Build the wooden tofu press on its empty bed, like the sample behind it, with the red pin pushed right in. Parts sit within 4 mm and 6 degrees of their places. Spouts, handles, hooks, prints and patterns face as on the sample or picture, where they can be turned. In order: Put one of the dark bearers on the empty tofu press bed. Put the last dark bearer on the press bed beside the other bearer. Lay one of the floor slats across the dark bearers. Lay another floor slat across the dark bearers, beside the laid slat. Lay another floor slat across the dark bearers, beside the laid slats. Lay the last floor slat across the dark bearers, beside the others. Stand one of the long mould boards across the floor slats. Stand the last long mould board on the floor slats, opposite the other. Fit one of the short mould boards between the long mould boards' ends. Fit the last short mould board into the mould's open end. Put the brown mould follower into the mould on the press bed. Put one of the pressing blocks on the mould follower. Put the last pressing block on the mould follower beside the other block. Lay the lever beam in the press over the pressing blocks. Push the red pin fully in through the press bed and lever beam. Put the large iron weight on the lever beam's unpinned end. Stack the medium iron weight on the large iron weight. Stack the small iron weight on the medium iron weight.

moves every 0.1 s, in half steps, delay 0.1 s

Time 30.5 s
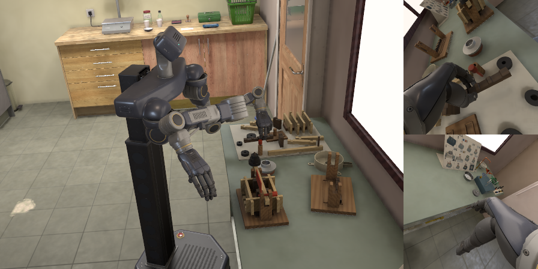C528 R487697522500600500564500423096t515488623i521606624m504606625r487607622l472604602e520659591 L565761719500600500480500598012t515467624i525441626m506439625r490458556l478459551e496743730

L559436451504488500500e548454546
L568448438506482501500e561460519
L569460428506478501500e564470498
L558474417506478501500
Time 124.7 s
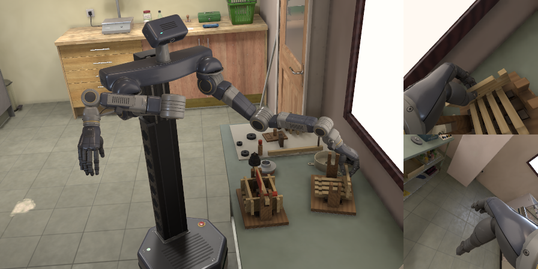C528 R393689557500600500500500400096t515488623i521606624m504606625r487607622l472604602e462651588 L641750605499600495402500520006t515464624i524443626m507443625r490461558l478458551e556709665

L494508499507502495500
L494510499
L496510500
L498512502
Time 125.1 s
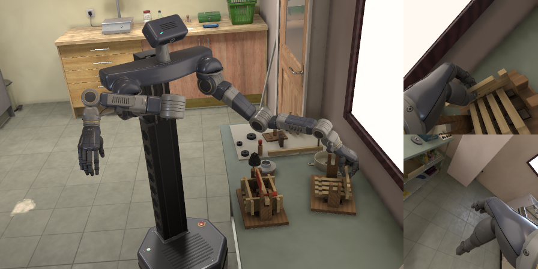C528 R393689557500600500500500400096t515488623i521606624m504606625r487607622l472604602e462651588 L641751605502600497402502521006t515464624i524443626m507443625r490461558l478458551e556710665

L498512502
L498508502
L498506502
hold
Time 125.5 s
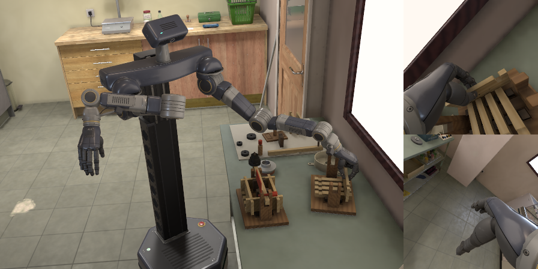C528 R393689557500600500500500400096t515488623i521606624m504606625r487607622l472604602e462651588 L641754605502600497402502521006t515464624i524443626m507443625r490461558l478458551e555710665

L496500502
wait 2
Lt503483494i498509497m499507497r500501500
L498500502t501494498i499503499m500502499r500501500
Lt500501500i500499500m500499500r500499500
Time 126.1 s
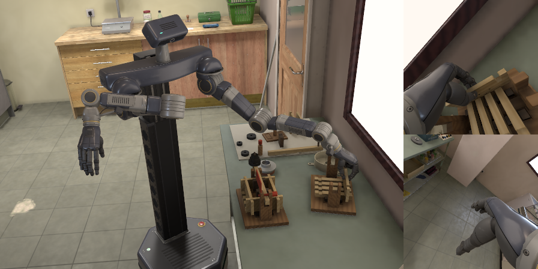C528 R393689557500600500500500400096t515488623i521606624m504606625r487607622l472604602e462651588 L641755605502600497402502521007t515464624i524443626m507442625r490462558l478458551e555710665

Lt500502500i500498500m500498500r500499500
Lt500503500i500497500m500497500
Lt500504500i500496500m500496500
Lt500506500i500493499m500494500r500500502l501502502
Lt500504500i500495499m500497500r500499505l500501503
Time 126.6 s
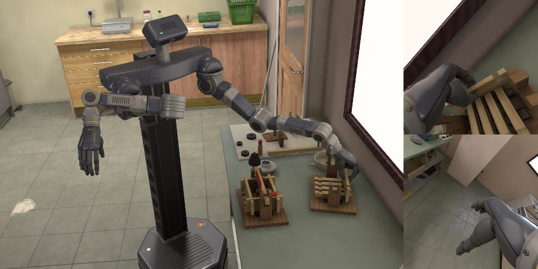C528 R393689557500600500500500400096t515488623i521606624m504606625r487607622l472604602e462651588 L641755605501600498402502521014t515468624i524440627m507439625r490461558l478458551e555710665

Lt500502500l500502505
Li499500500r500500503l500501503
Lr500500502l500500502
Li500501500r500500502l500500502
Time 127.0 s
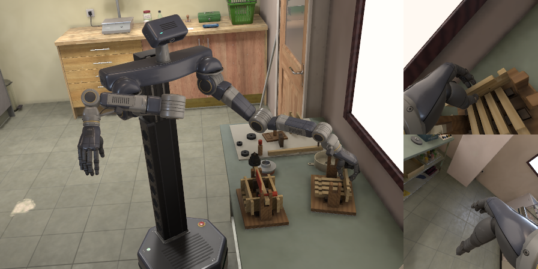C528 R393689557500600500500500400096t515488623i521606624m504606625r487607622l472604602e462651588 L641755605502600497402502521021t515471624i524435626m507436625r490461563l478460556e555710665

L500498500
hold
L498494502r500499501l501500501
L498486502r500499501l501500501
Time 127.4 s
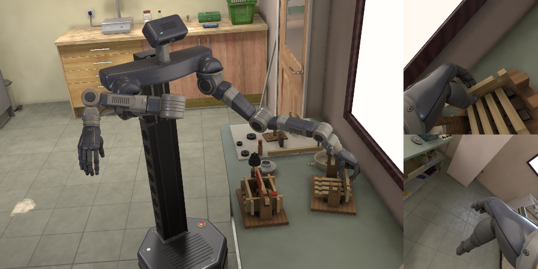C528 R393689557500600500500500400096t515488623i521606624m504606625r487607622l472604602e462651588 L641755605502600497402502521021t515471625i524436626m507436625r490461565l478460558e556710665

L498476504
L497450512l500501501
L496428526
L494422550
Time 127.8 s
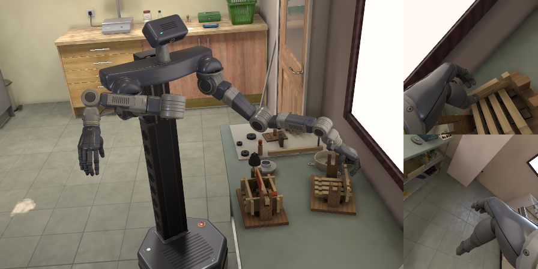C528 R393689557500600500500500400096t515488623i521606624m504606625r487607622l472604602e462651588 L641747607502600497402502521021t515471625i524436626m507436625r490460566l479461559e556709666

L491428574
L492444592500498502500
L493458600502496504500
L491470604
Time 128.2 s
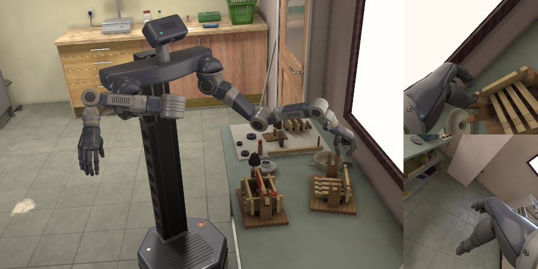C528 R393689557500600500500500400096t515488623i521606624m504606625r487607622l472604602e462651588 L640733624501600497402502520021t515471625i524436626m507436625r490460566l478461559e557713674

L491480606502498504500e497518552
L490490608504496504500e495518554
L488496609
L486502609502498502500
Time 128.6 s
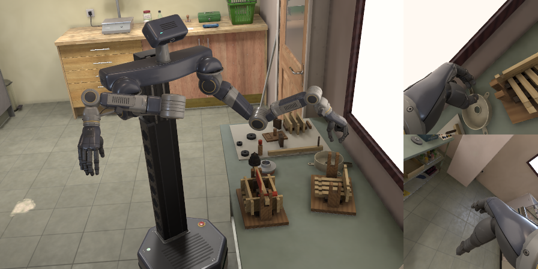C528 R393689557500600500500500400096t515488623i521606624m504606625r487607622l472604602e462651588 L639730647499600499402499518021t515471625i524436626m507436625r490460566l478461559e556718685

L486506607502496502500
L487512605502496502500
L487516605502496502500
L485520605502494502500
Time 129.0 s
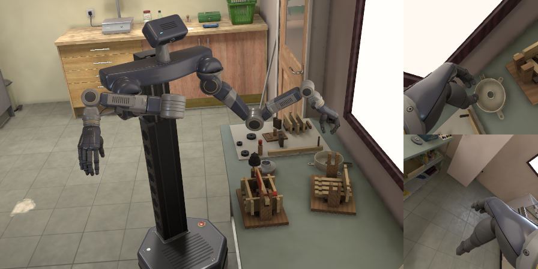C528 R393689557500600500500500400096t515488623i521606624m504606625r487607622l472604602e462651589 L636732671498600500401498515021t515471625i524436626m507436625r490460566l478461559e552723695

L485522605
L485524605500496502500
L485524605500494500500
L483524603502494500500e477512534
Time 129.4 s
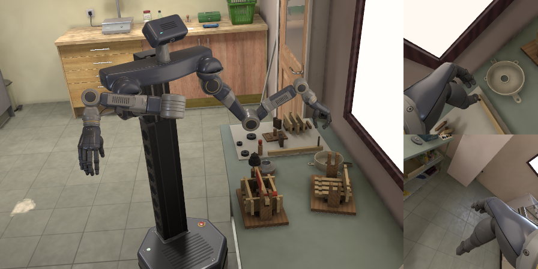C528 R393689557500600500500500400096t515488623i521606624m504606625r487607622l472604602e463651589 L634737695497600500401497511021t515471625i524436626m507436625r490460566l478461559e546727703

L483524603502494500500
L481524603500494500500
L481524603500494498500
L481520605500494498500
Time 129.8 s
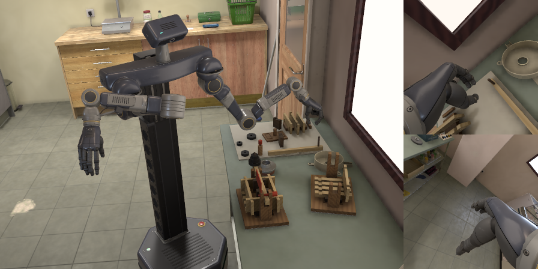C528 R393689557500600500500500400096t515488623i521606624m504606625r487607622l472604602e463651589 L630743718497600500400497507021t515471625i524436626m507436625r490460566l478461559e542730710

L477520604500494498500
L477518604502492498500
L475518604500492498500
L473514604500494498500
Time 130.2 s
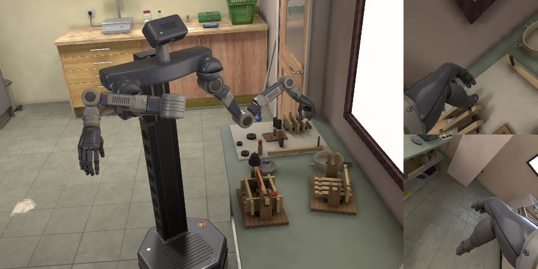C528 R393689557500600500500500400096t515488623i521606624m504606625r487607622l472604602e463651589 L626748741498600500400498502021t515471625i524436626m507436625r490460566l478461559e539730715

L471514604500494498500
L471514600500492498500
L472516594500492498500e507488517
L478524568500494498500e512492501
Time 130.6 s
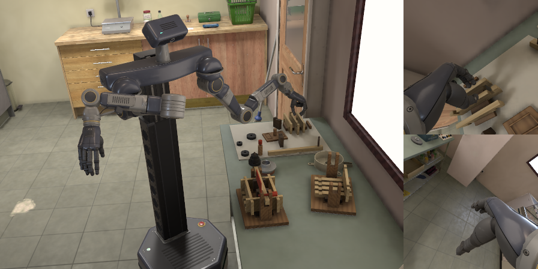C528 R393689557500600500500500400096t515488623i521606624m504606625r487607622l472604602e463651589 L621752764499600500400499496021t515471625i524436626m507436625r490460566l478461559e538728722

L486528539e504498498
L495518516
hold
hold
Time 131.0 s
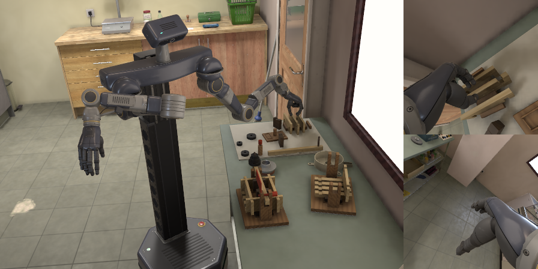C528 R393689557500600500500500400096t515488623i521606624m504606625r487607622l472604602e463651589 L619757772500600500400500494021t515471625i524436626m507436625r490460566l478461559e539727723

hold
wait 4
L496500500
hold
L498498500
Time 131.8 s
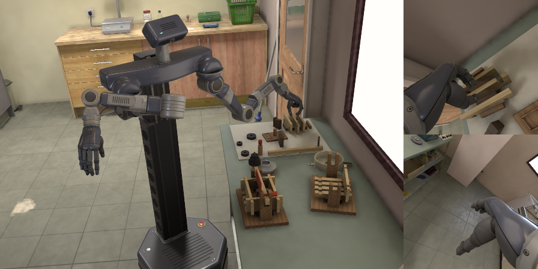C528 R393689557500600500500500400096t515488623i521606624m504606625r487607622l472604602e463651589 L619757771500600500400500494021t515471625i524436626m507436625r490460566l478461559e539727723

hold
L498502500
L498510502
L498518502
L498520502500498498500
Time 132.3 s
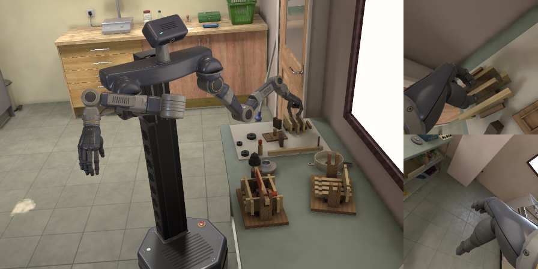C528 R393689557500600500500500400096t515488623i521606624m504606625r487607622l472604602e463651589 L619759771500600500400500494021t515471625i524436626m507436625r490460566l478461559e539727723

L498520500
L498516500
L498510500
hold
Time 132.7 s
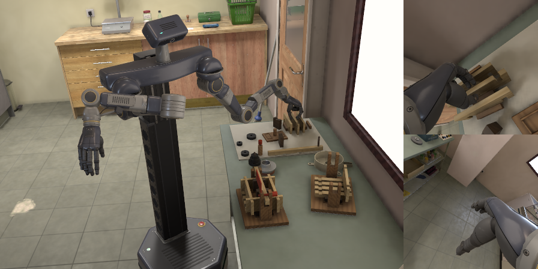C528 R393689557500600500500500400096t515488623i521606624m504606625r487607622l472604602e463651589 L619762771501600500400501494021t515471625i524436626m507436625r490460566l478461559e538728722

hold
hold
Lt500494500i500506500m500504500
hold
Li500506500m500504501
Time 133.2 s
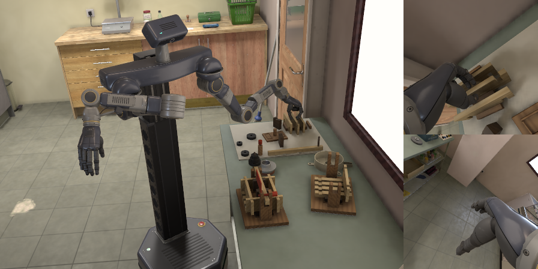C528 R393689557500600500500500400096t515488623i521606624m504606625r487607622l472604602e463651589 L619763771501600500400501493019t515470625i524437626m507437625r490460566l478461559e538728722

Lt500495500i500506500m500504501
Lt500497500i500506500m500504501
Lt500498499i499502499m500501499
Lt501490496i498505497m499504497r500500499l501500499
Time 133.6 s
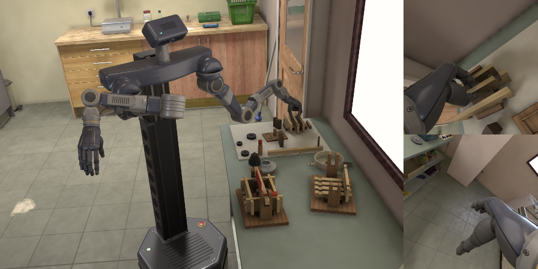C528 R393689557500600500500500400096t515488623i521606624m504606625r487607622l472604602e463651589 L619762771501600500400501493009t515466625i525443626m507442626r490460566l478461559e538728722

Lt502481493i498508496m499507496r500500497l501500497
Lt503476491i498511496m499510496
Li498511496r500500497
L496498502r500500497l501499498
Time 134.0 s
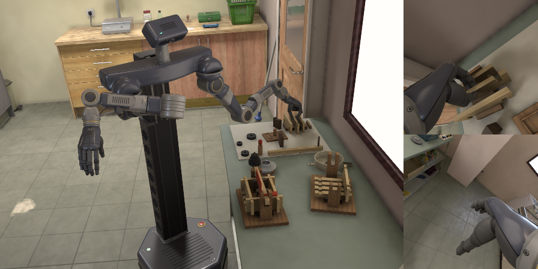C528 R393689557500600500500500400096t515488623i521606624m504606625r487607622l472604602e463651589 L619763771501600500400501494006t515465624i524443625m506443625r490460564l479461557e538728722

L496490502i497512495m499510495l501499498
L498472502r500500497l500499498
L498452500
L498434500r500499497l500500498
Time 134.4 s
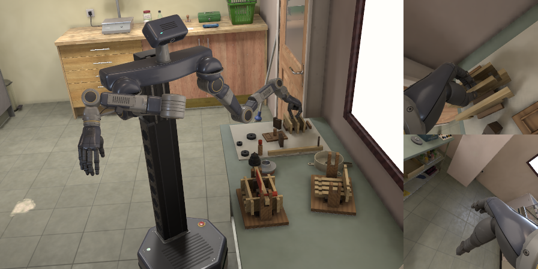C528 R393689557500600500500500400096t515488623i521606624m504606625r487607622l472604602e463651589 L619760772501600500400501494006t515464624i523443625m506443625r490460561l479460554e538728722

L498418500
L496430500t502478491r500499498l500499498
L498466502
L498492502r499499498
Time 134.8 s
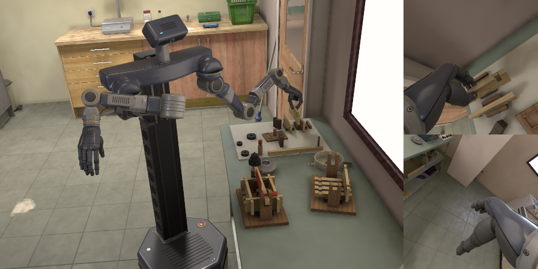C528 R393689557500600500500500400096t515488623i521606624m504606625r487607622l472604602e463651589 L619745771501600500400501493006t515464624i523444625m506443625r490459558l479460552e541724724

hold
hold
Lr500498499l500499499
hold
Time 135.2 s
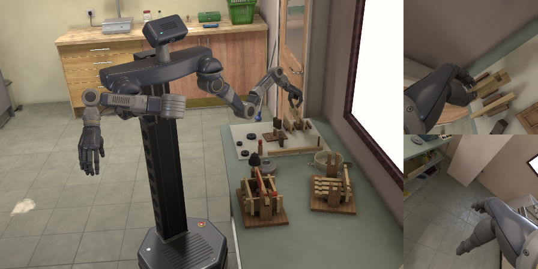C528 R393689557500600500500500400096t515488623i521606624m504606625r487607622l472604602e463651589 L619744771500600500400500494006t515464624i523443625m506443625r490458556l478459552e542724725

hold
hold
hold
L497490468500502500500
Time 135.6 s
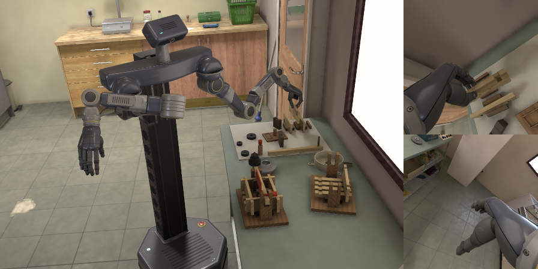C528 R393689557500600500500500400096t515488623i521606624m504606625r487607622l472604602e463651589 L619744771500600500400500494006t515464624i523443625m506443625r490457556l478458551e542724725

L498484434500504500500
L498484409500504500500
L497486399500504500500
L497490397500506500500
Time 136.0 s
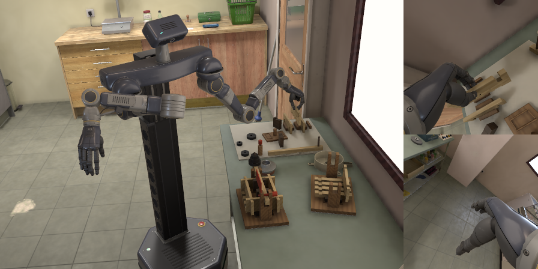C528 R393689557500600500500500400096t515488623i521606624m504606625r487607622l472604602e463651589 L619742759501600500400501496006t515464624i523443625m506443625r490457556l478458551e540728719

L497492397500506500500
L495492397498506500500
L493494397498506500500
L493494395
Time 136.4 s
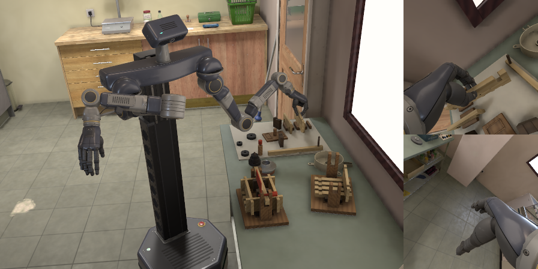C528 R393689557500600500500500400096t515488623i521606624m504606625r487607622l472604602e463651589 L618740735501600500400501500006t515464624i523443625m506443625r490457556l478458551e536733709

L491496395500506500500
L491496397500506500500
L491498397498506500500
L491498397498506500500
